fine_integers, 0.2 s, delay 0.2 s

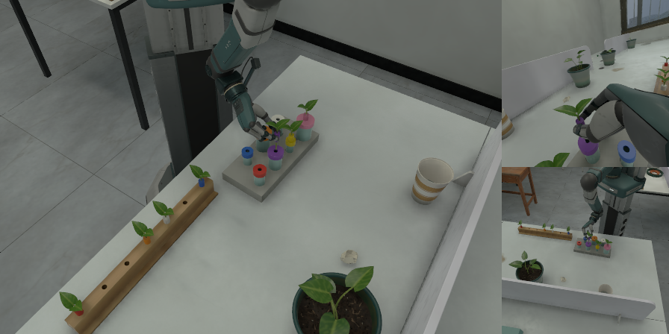R 389 153 154, 38 72 -58, 88 -47 0, 3, tips 16 32 124, 16 58 125, 6 44 66. Base. Camera 1124 -114 938, -62 17 -76, 26 97 0
38913,15251,15395,-20958,-12491,-10720,348,1550,3242,12423,1619,5763,12538,648,4417,6650,0,0,0

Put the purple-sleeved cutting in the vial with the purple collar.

38897,15191,13015,-20957,-12490,-10710,0,1543,3797,12263,1695,5240,12374,642,4412,6630,-4,0,-2
